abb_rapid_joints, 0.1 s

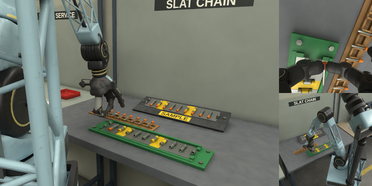R joints 12 19 -16 134 1 17 5, 504 -239 63, 13 -16 -98, 85 -50 19, 2, tips 0 -15 157, 30 94 176, 0 10 160, -30 94 177. Torso joints 504. Camera -375 -205 394, 95 -19 -26, -19 -98 2
MoveAbsJ [11.6,19.3,-15.6,133.8,0.6,16.8,4.6], vmax, fine, tool0;
g_MoveTo 1.9;
Set_thumb [0.0,-14.9,157.5];
Set_index [30.3,94.0,175.9];
Set_middle [0.0,10.3,159.9];
Set_ring [-30.3,94.4,176.6];
Set_torso [504.4];

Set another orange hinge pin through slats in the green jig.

MoveAbsJ [18.6,17.6,-10.7,136.1,6.4,15.3,-14.9], vmax, fine, tool0;
g_MoveTo 0.0;
Set_thumb [0.0,-0.4,148.2];
Set_index [30.3,94.1,175.9];
Set_middle [0.0,-12.8,144.3];
Set_ring [-30.3,94.3,176.7];
